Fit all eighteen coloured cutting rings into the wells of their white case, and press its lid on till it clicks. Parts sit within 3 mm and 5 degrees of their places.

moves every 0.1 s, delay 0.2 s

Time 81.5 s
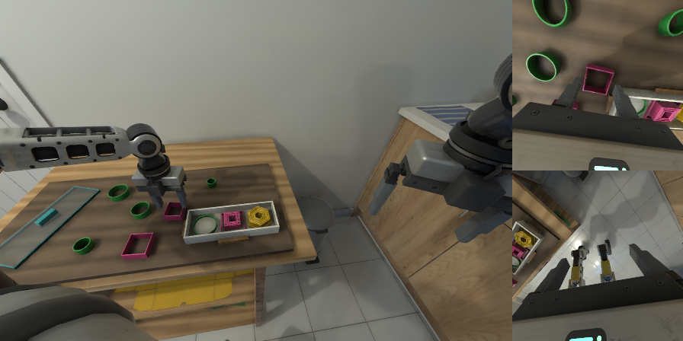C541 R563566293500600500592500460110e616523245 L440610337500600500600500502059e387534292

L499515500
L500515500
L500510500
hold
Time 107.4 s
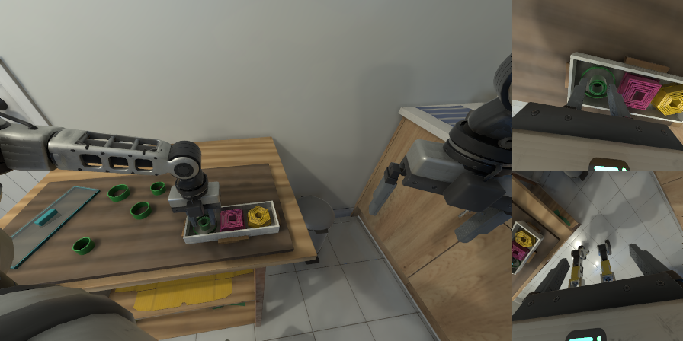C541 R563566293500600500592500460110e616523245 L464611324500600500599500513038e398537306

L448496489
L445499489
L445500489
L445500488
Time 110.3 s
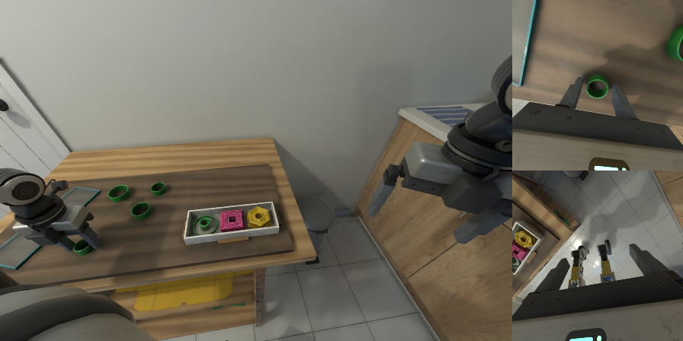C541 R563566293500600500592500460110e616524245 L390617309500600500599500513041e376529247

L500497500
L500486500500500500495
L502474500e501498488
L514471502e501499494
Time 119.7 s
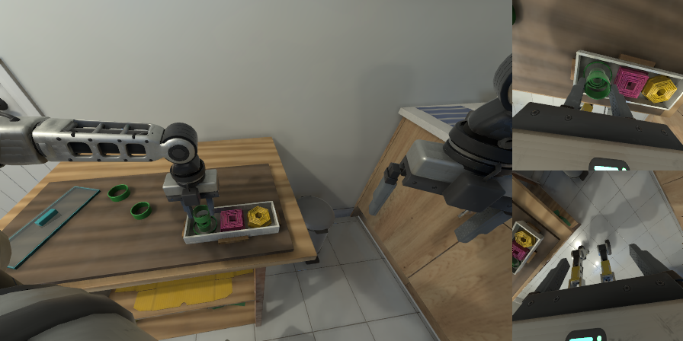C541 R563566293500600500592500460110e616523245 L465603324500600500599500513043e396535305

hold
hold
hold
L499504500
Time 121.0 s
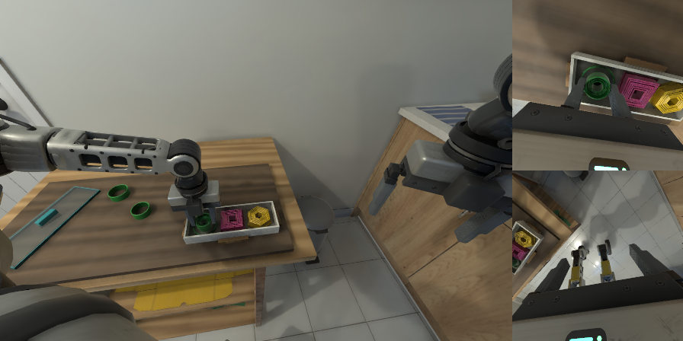C541 R563566293500600500592500460110e616523245 L465612324500600500599500513043e398538306

L500502500500499500508
hold
hold
hold
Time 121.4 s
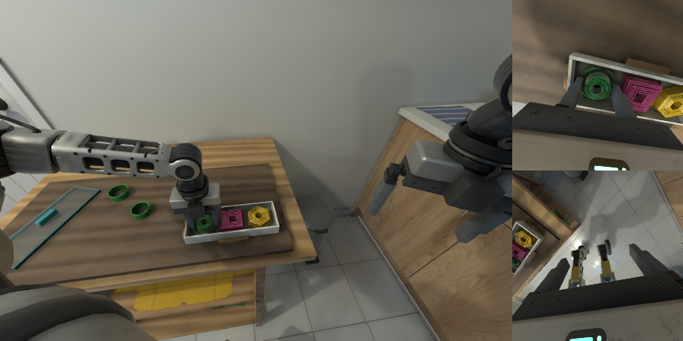C541 R563566293500600500592500460110e616523245 L465614324500600500599500514051e398538306

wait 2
L500487500
L497476501
L479479505
L460490510500500500514
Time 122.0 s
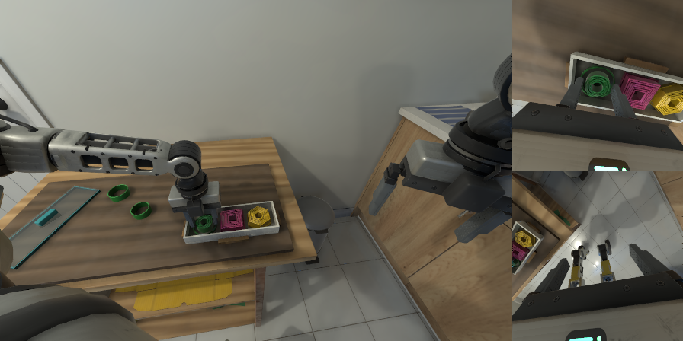C541 R563566293500600500592500460110e616523245 L464611324500600500599500514051e398538305

L449496513
L446499514
L445500514
L445501514
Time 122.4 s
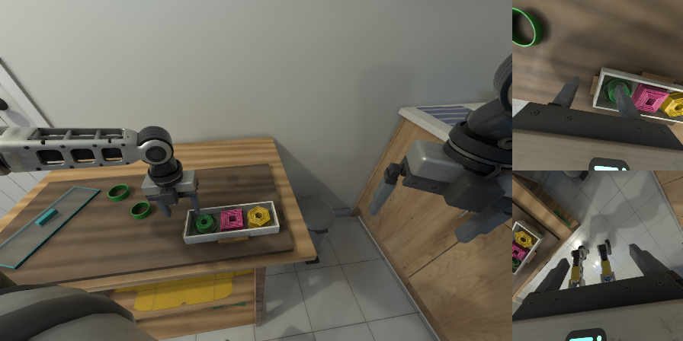C541 R563566293500600500592500460110e616523245 L448606328500600500599500514065e388535295

L447501513
L449502512
L458503510
L470504508e496501491
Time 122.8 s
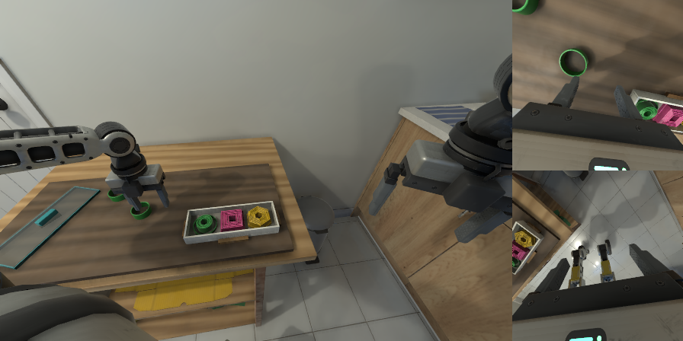C541 R563566293500600500592500460110e616523245 L425607334500600500599500514065e381532282

L485506504e499502497
L495507501e500502501
Le500500502
hold
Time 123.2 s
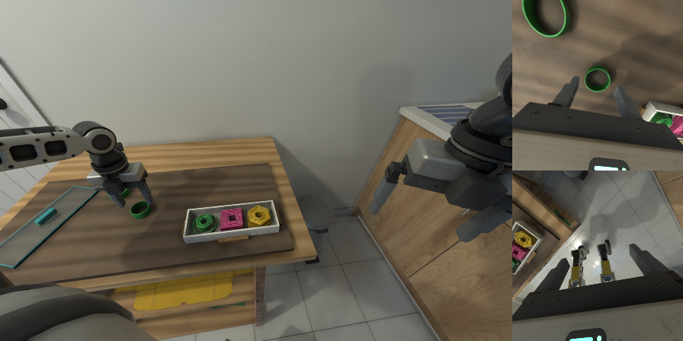C541 R563565293500600500592500460110e616523245 L414608337500600500599500514065e380531277

hold
hold
L500506501
L500511501
L500515500
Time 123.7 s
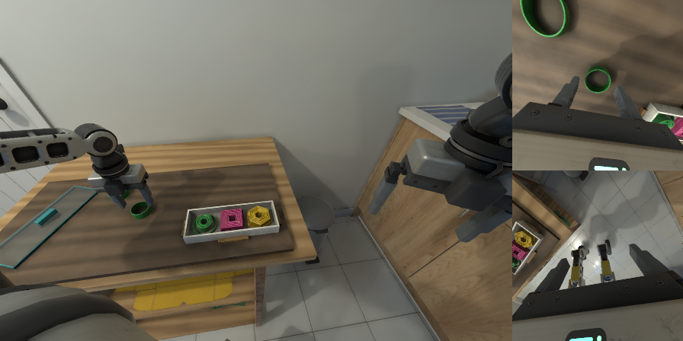C541 R563565293500600500592500460110e616523245 L414609337500600500599500514065e380531278

L500515500
L500509500
hold
hold
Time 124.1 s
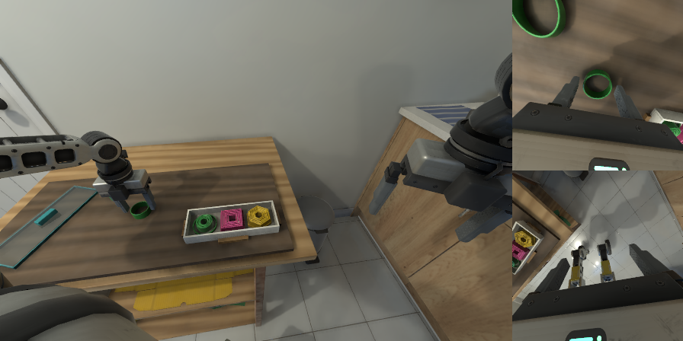C541 R563565293500600500592500460110e616523245 L414615337500600500599500514065e380532280

L500500500500500500481
hold
hold
hold
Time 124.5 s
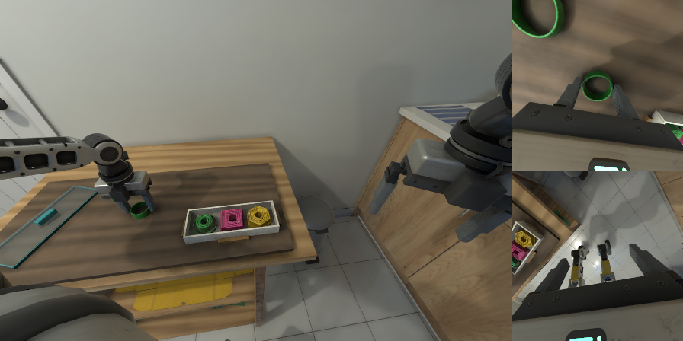C541 R563565293500600500592500460110e616523245 L414615337500600500599500514050e380532280

L500498500
L500487500500500500494
L503474499
L514470496
L526474493
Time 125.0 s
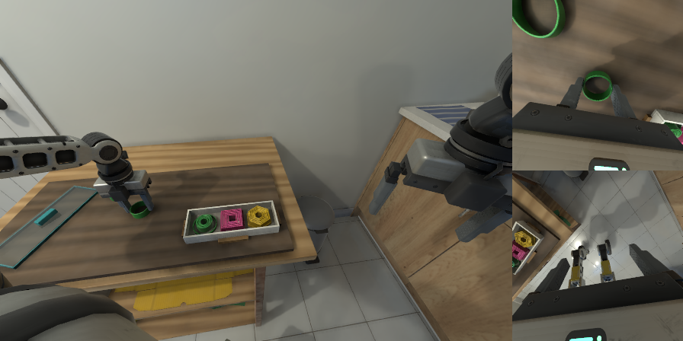C541 R563565293500600500592500460110e616523245 L414613337500600500599500514050e380532279

L537484491
L544493489
L548499488
L548500488
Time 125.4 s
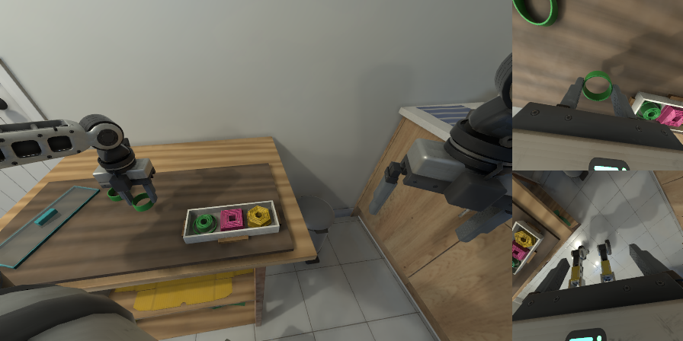C541 R563565293500600500592500460110e616523245 L424603335500600500599500514050e380531279

L547500488e514504528
L547500488e517502531
L546501489e520501532
L542500490
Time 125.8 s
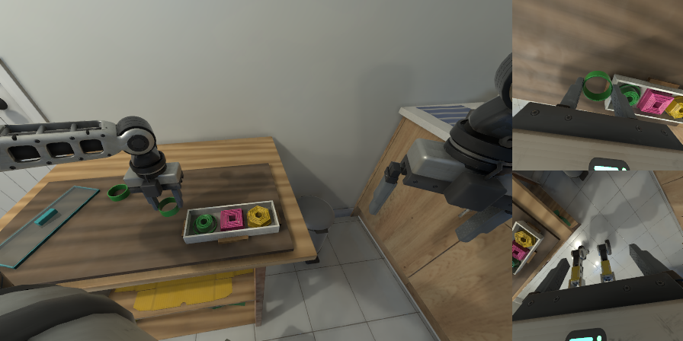C541 R563565293500600500592500460110e616523245 L444603329500600500599500514050e385534290

L534500492
L524500494
L512502496
L504504499
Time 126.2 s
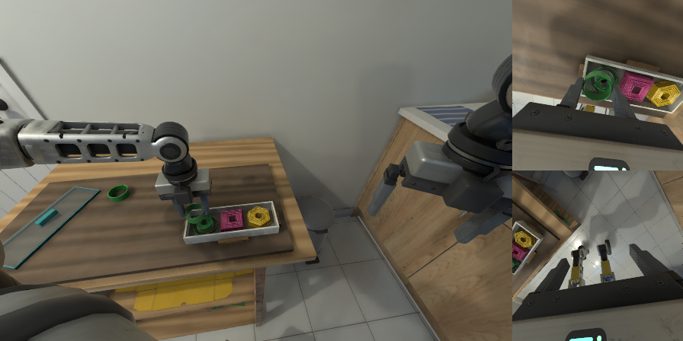C541 R563566293500600500592500460110e616524245 L461603325500600500599500514050e394535302

L500505500
L500505500
hold
hold
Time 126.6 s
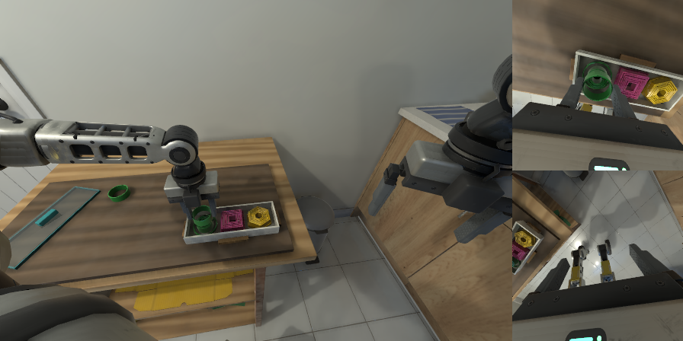C541 R563566293500600500592500460110e616523245 L465605324500600500599500514050e397536305

hold
L499503500500501500500
L499507500
L499510500
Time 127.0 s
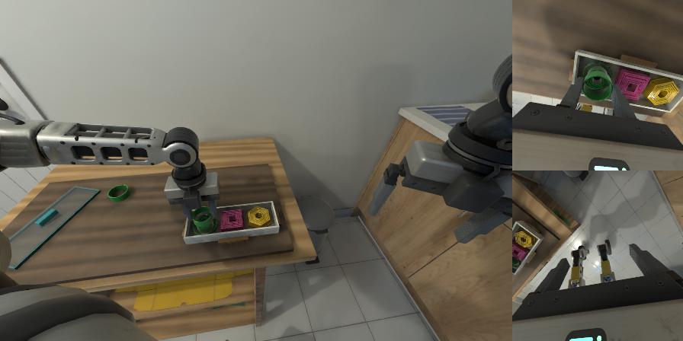C541 R563566293500600500592500460110e616523245 L465605324500600500599500514050e397536305

L500510500
L500510500
L500510500
L500511500
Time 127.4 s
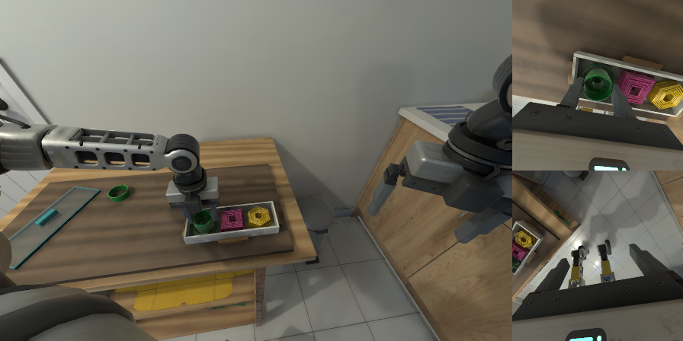C541 R563566293500600500592500460110e616523245 L464609324500600500599500513050e397537305

L500510500
L501507500
L500504500500500500510
L500502500500500500508
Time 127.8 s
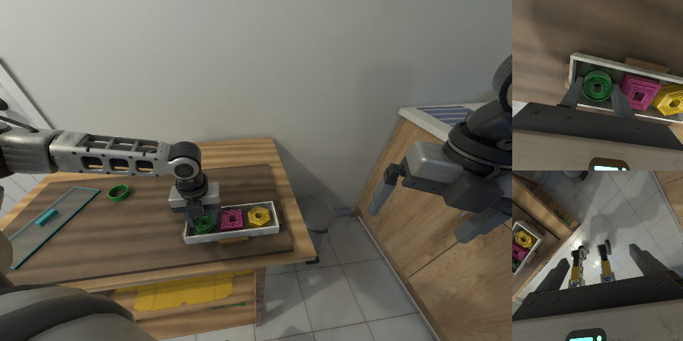C541 R563566293500600500592500460110e616523245 L464614324500600500599500513050e398538305

hold
hold
hold
hold
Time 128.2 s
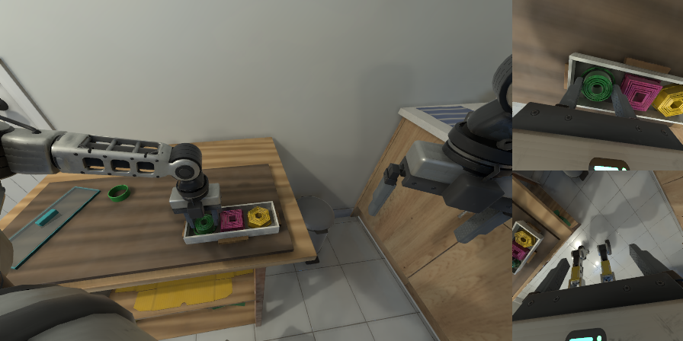C541 R563566293500600500592500460110e616523245 L465614324500600500599500513058e398539306

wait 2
L500487500
L497476501
L481480507
L464490514500500500514
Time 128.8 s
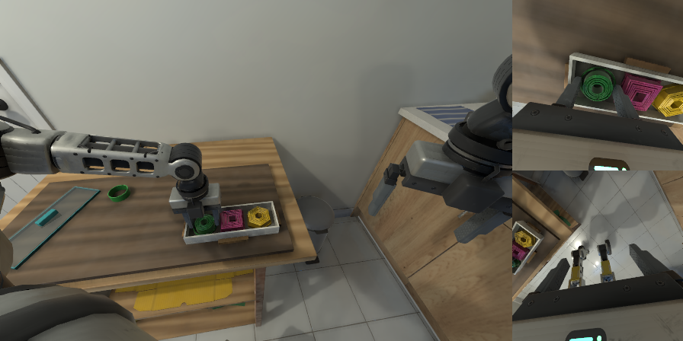C541 R563566293500600500592500460110e616523245 L465613324500600500599500513058e398538305

L454497518
L452499520
L451501520
L450501520
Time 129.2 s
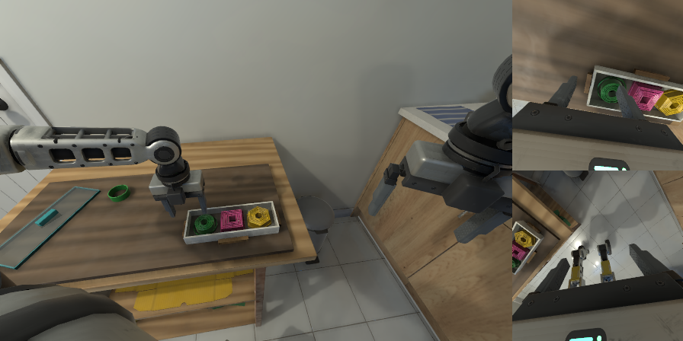C541 R563566293500600500592500460110e616523245 L452607329500600500599500513072e390535296

L450500519
L451500520
L451500520
L451500519
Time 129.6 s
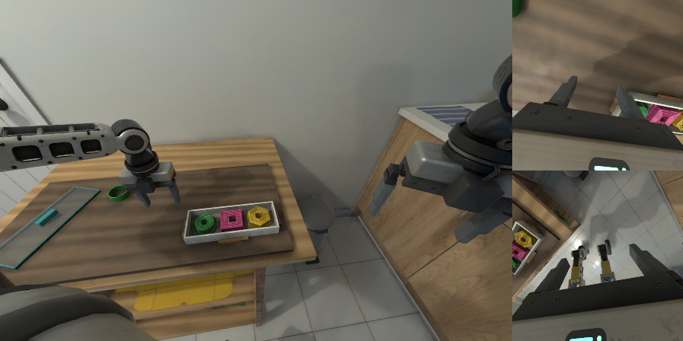C541 R563566293500600500592500460110e616524245 L431607338500600500599500513072e383533286

L451500519
L451500520
L452501520
L455502518
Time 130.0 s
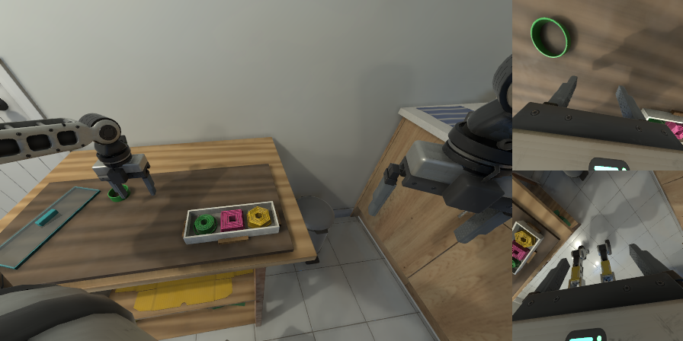C541 R563566293500600500592500460110e616523245 L410607346500600500599500513072e382532283

L464503514
L474504510
L487506506
L495507502
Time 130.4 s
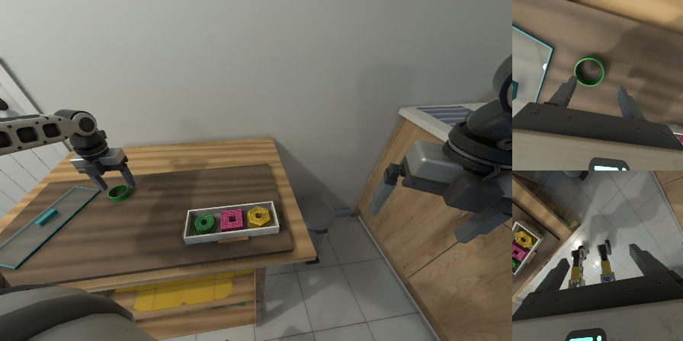C541 R563566293500600500592500460110e616523245 L391608353500600500599500513072e383533285

hold
hold
L501500500
hold
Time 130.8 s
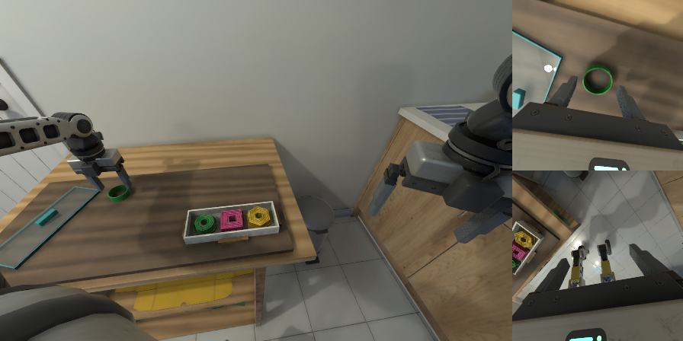C541 R563566293500600500592500460110e616523245 L387610355500600500599500513072e383533286

L500501500
L500505500
L500511500
L500515500
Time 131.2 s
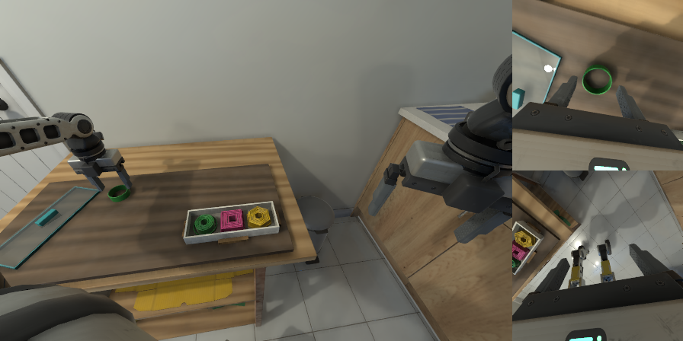C541 R563566293500600500592500460110e616523245 L388610355500600500599500513072e383533286

L500515500
L500509500
L500503500
hold
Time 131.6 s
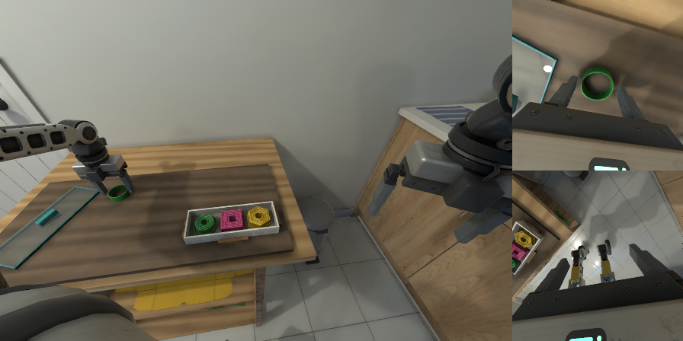C541 R563566293500600500592500460110e616523245 L388616355500600500599500513072e384534288

L500500499500500500480
hold
L500500500
hold
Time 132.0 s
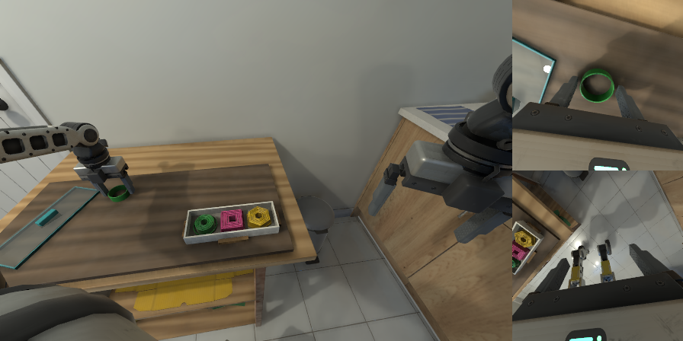C541 R563566293500600500592500460110e616523245 L388616355500600500599500513057e384534288

L500498500500500500495
L500486500
L502474499
L515470494
L530473489
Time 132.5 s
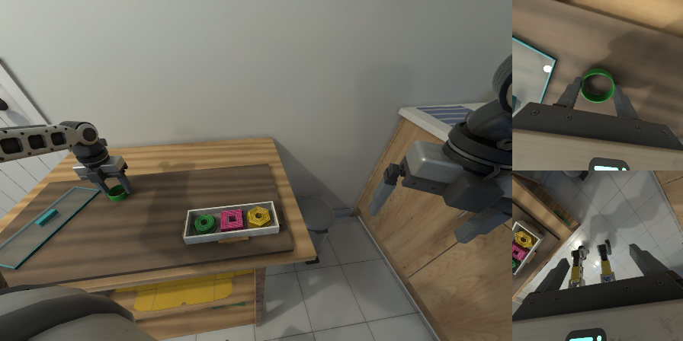C541 R563566293500600500592500460110e616523245 L388614355500600500599500513057e384534287

L542483484
L548494481
L550500480
L551500480
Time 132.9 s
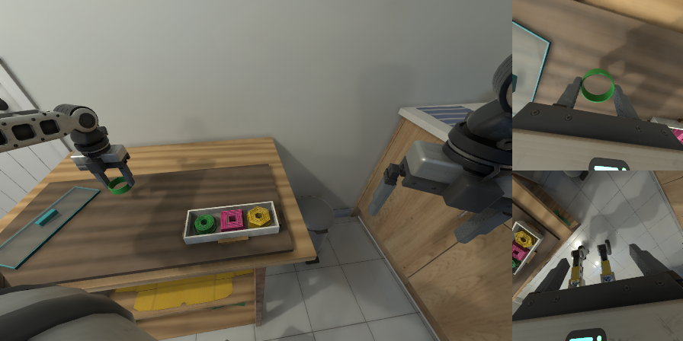C541 R563566293500600500592500460110e616523245 L399603351500600500599500513057e381532282

L551500480
L551500479
L551500480
L550500480
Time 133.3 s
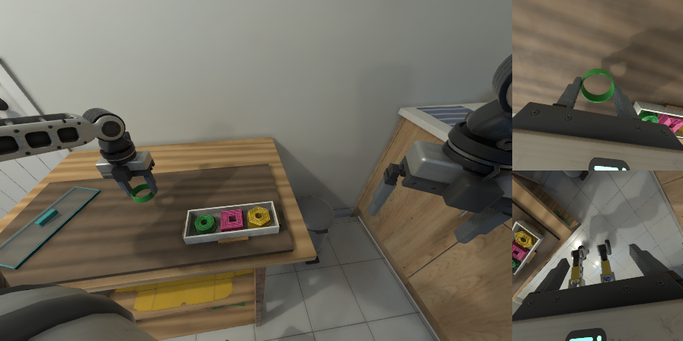C541 R563566293500600500592500460110e616523245 L420603342500600500599500513057e382532283

L550500480
L550500480
L550500481e518508528
L547500482e520506528
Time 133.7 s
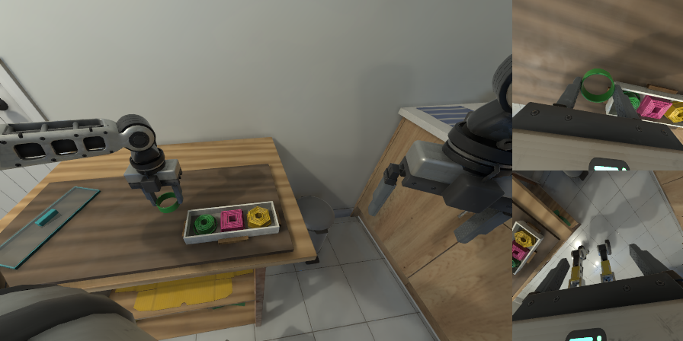C541 R563566293500600500592500460110e616523245 L442603333500600500599500513057e385534290

L538500485e519504524
L527501489e515506517
L514502494e509505509
L505504498e503503503
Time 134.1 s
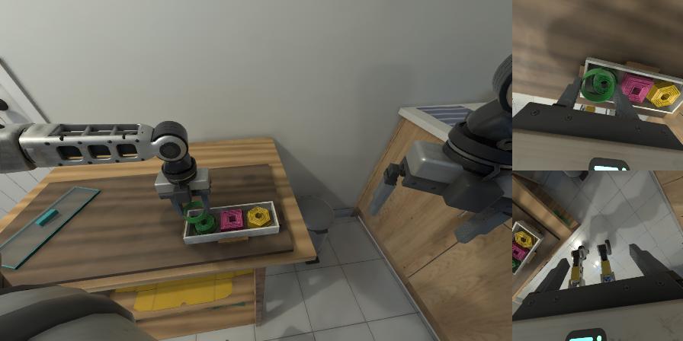C541 R563566293500600500592500460110e616523245 L461603326500600500599500513057e394537302

L501505500
L499504500
L499502500
hold
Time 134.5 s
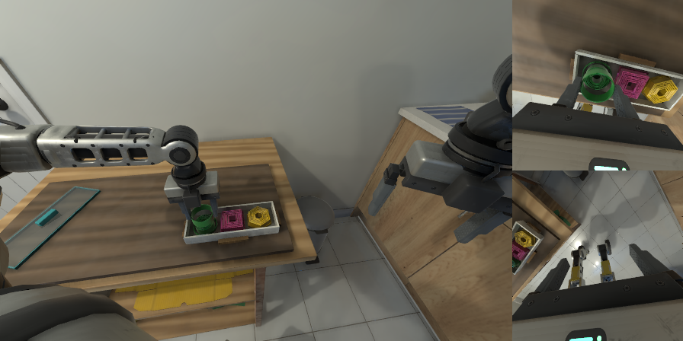C541 R563566293500600500592500460110e616523245 L465605324500600500599500513057e396539304

hold
L500505500
L499509500
L499511500
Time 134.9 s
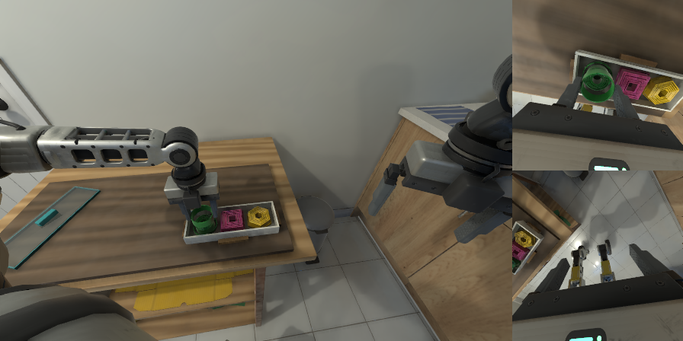C541 R563566293500600500592500460110e616523245 L465605324500600500599500513057e396539304

L500510500
L500510500
L500511500
L500511500
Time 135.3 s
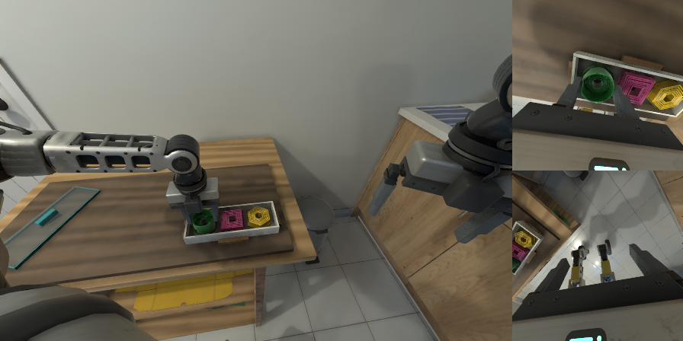C541 R563566293500600500592500460110e616523245 L464610324500600500599500513057e396540304

L500510500
L500507500
L500504500500500500510
L500502501500500500505
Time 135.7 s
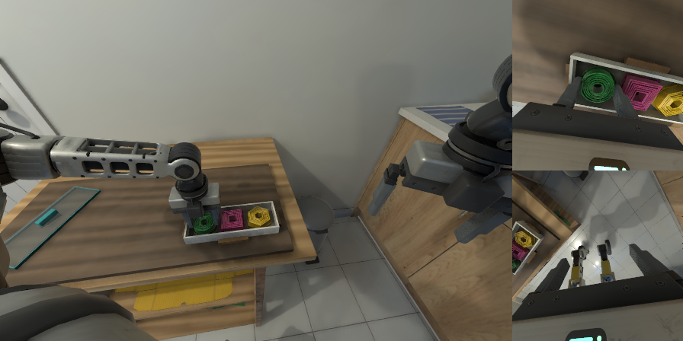C541 R563566293500600500592500460110e616523245 L464614324500600500599500513057e397541304

hold
hold
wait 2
L500487500
L496476500500499500500
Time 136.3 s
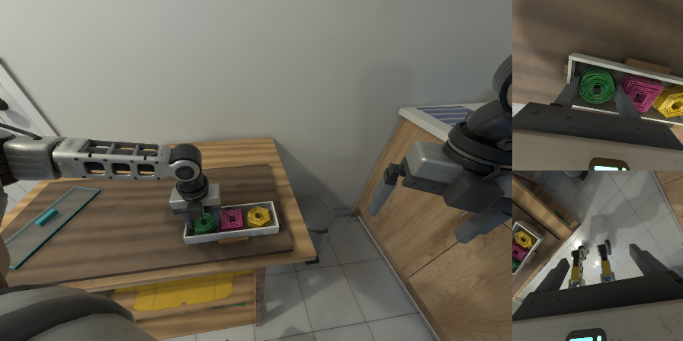C541 R563566293500600500592500460110e616523245 L464615324500600500599500513062e397542305

L479479501500493500500
L459490501500487500503
L447497502500484500500
L444499502500483500500
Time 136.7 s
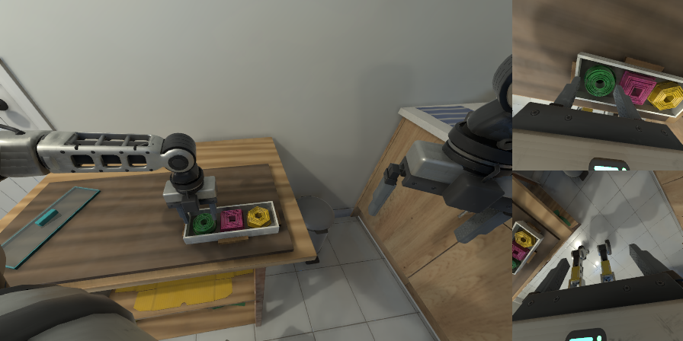C541 R563566293500600500592500460110e616523245 L461608324500600500599500517062e394539301

L443500503500482500500
L442500503500481500500
L442500503500481500500e486488463
L443500503500482500500e489492465
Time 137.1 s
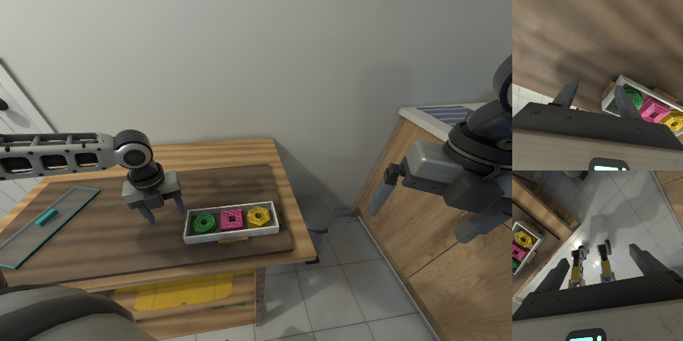C541 R563566293500600500592500460110e616523245 L438607325500600500591500541065e382532284

L443500503500482500500
L443501502500482501500
L443501502500482501500
L443500502500482501500
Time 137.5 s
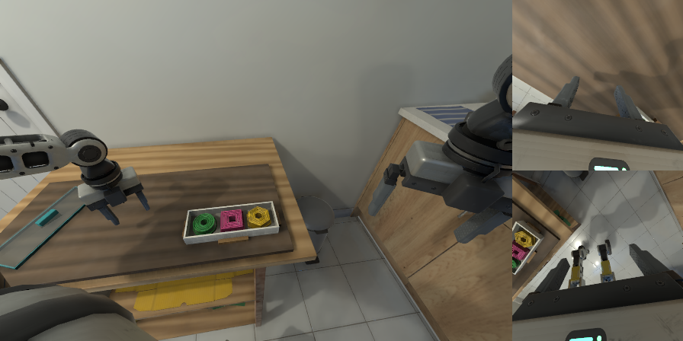C541 R563566293500600500592500460110e616524245 L413607327501600500577499564065e377528269

L443500503500481500500
L443500503500481500500
L443500503500482500500e499505496
L443500503500482501500e500505502
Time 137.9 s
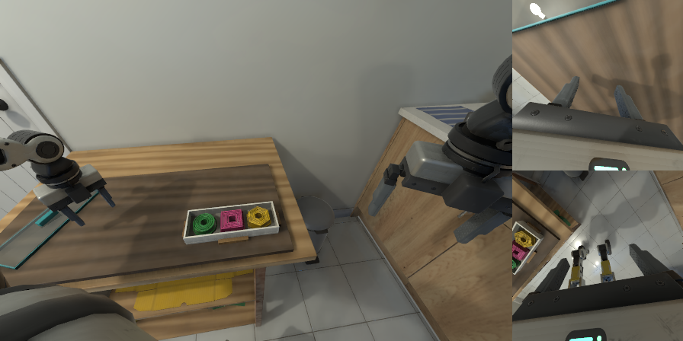C541 R563566293500600500592500460110e616524245 L389607328501600500556500583065e376525262

L444501503500482501500e501503507
L447501503500483501500e501506512
L457500502500487500500
L468500502500491500500
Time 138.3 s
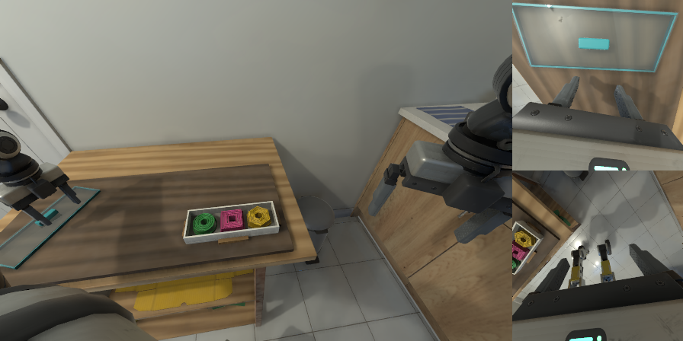C541 R563566293500600500592500460110e616523245 L364607329500600500532500595065e376526263

L483503501500495501500
L494506501
L500505500
hold
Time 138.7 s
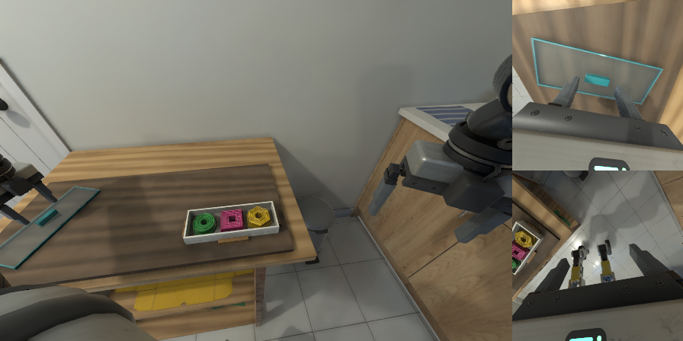C541 R563566293500600500592500460110e616523245 L350608330501600500518500598065e377528267

hold
hold
L501504500
L502509499
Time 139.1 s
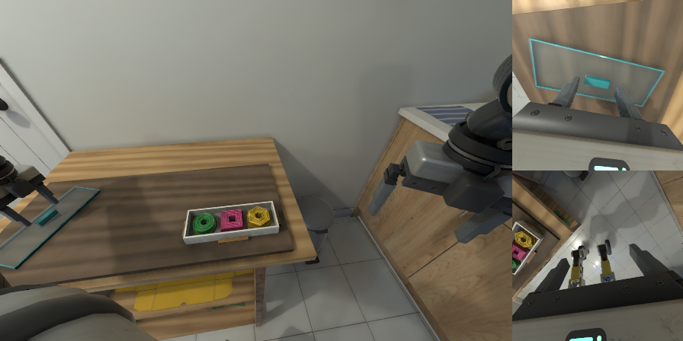C541 R563566293500600500592500460110e616523245 L350609330500600500518500598065e377529268

L502513499
L500514500
L500511500
L500507500
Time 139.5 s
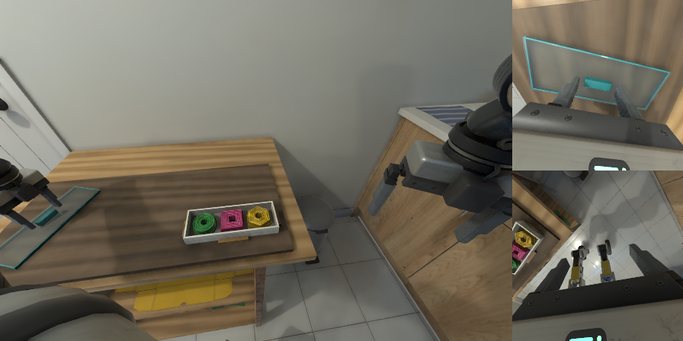C541 R563566293500600500592500460110e616523245 L351613330500600500518500598065e377529269

hold
L500501500
hold
L500500500500500500473
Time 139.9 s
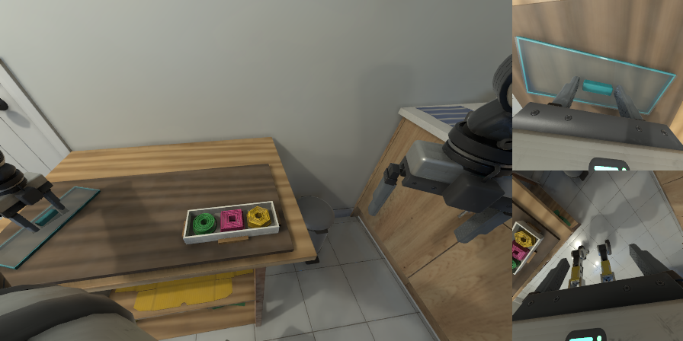C541 R563566293500600500592500460110e616523245 L351616330500600500518500598065e377530270

hold
hold
hold
L500496500
L500490500
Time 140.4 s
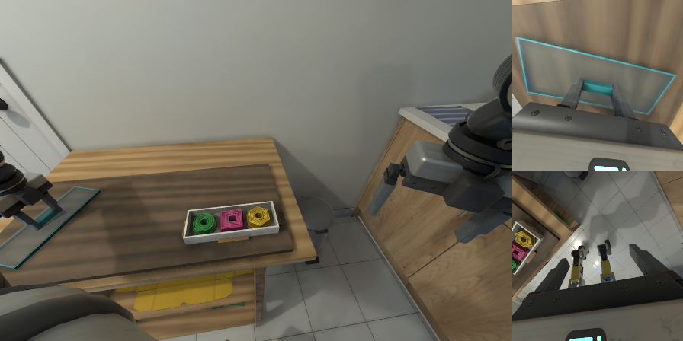C541 R563566293500600500592500460110e616523245 L351616330500600500518500598049e377530270

L500482500
L500474500
L510473499500503500500
L529479499500508500500
